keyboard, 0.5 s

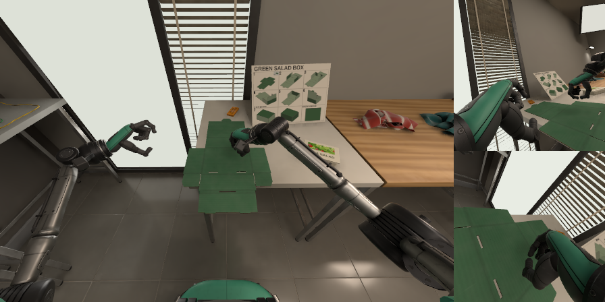R 42 423 437, -9 99 12, -57 -14 81, 0, tips 18 36 105, 19 55 107, 6 44 73, -10 40 65, -21 39 59. L -257 348 415, 78 54 30, -26 73 -63, 31, tips 16 -15 108, 16 -79 108, 6 -43 75, -10 -40 66, -22 -39 60. Base. Head 0 39. Camera 1340, 0 69 72, 100 0 0

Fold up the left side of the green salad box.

R> f7 thumb 0 -2 2 index 0 4 1 middle 0 0 1 ring 0 0 1 little 0 1 1 L> d38 f19 w20 i8 e12 j15 x1
